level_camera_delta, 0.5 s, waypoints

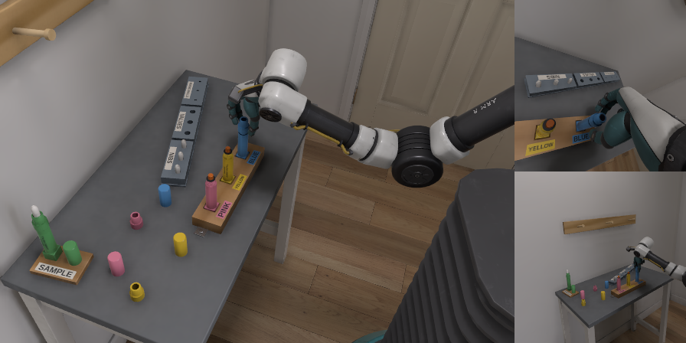R 7 710 858, 0 100 0, -58 0 81, 36, tips 15 21 125, 24 72 125, 6 73 126, -10 40 66, -21 39 59. Base. Camera 833, 4 71 71, 100 -5 0

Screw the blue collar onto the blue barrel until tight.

R499500501499373501499t500500500i500500500m500499500r500500500l500500500 B500500500
